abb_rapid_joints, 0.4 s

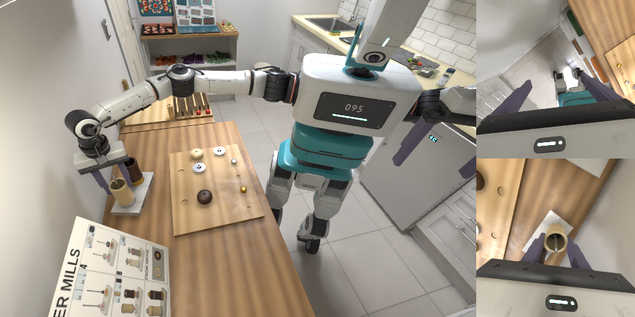R joints 106 73 -116 47 -79 86 -70, 412 -683 113, 0 0 -100, 68 -74 0, 54. L joints 145 34 -106 102 137 -98 65, 343 143 382, 0 0 -100, 0 -100 0, 128. Torso joints 392. Base. Camera 762 -213 719, -69 -13 -71, -23 97 4
T_ROB_R: MoveAbsJ [106.3,72.7,-116.2,47.2,-79.4,85.9,-69.6], vmax, fine, tool0;
T_ROB_R: g_MoveTo 53.9;
T_ROB_L: MoveAbsJ [145.1,34.5,-105.6,102.0,136.9,-98.4,64.7], vmax, fine, tool0;
T_ROB_L: g_MoveTo 128.0;
Set_torso [391.5];
Set_base [0.0,0.0,0.0];

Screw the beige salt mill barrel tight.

T_ROB_R: MoveAbsJ [102.9,72.1,-115.0,45.3,-78.0,84.0,-17.6], vmax, fine, tool0;
T_ROB_R: g_MoveTo 43.9;
T_ROB_L: MoveAbsJ [144.8,33.5,-105.6,101.0,137.0,-98.6,64.6], vmax, fine, tool0;
Set_torso [390.5];
Set_base [0.1,0.0,0.0];
